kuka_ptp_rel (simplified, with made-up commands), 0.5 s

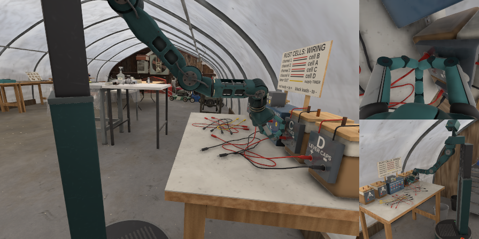R joints 33 36 54 27 -73 48, 612 -313 69, 46 -48 -75, -21 -88 43, 2, tips 0 -10 137, 6 3 134, -10 5 137. Torso joints 731. Base. Camera -135 -694 327, 52 81 -25, 84 -54 2

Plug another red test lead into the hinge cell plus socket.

PTP_REL {A1 0.00, A2 0.19, A3 -0.43, A4 0.03, A5 0.18, A6 -0.10}
GRIP(25.7)
SET_thumb({thumb_x 0.0, thumb_y -6.7, thumb_z 0.7})
SET_index({index_x 5.1, index_y 3.0, index_z 0.9})
SET_middle({middle_x -7.0, middle_y 4.0, middle_z 2.0})
SET_base({forward -0.4, left 0.0, turn_left 0.03})
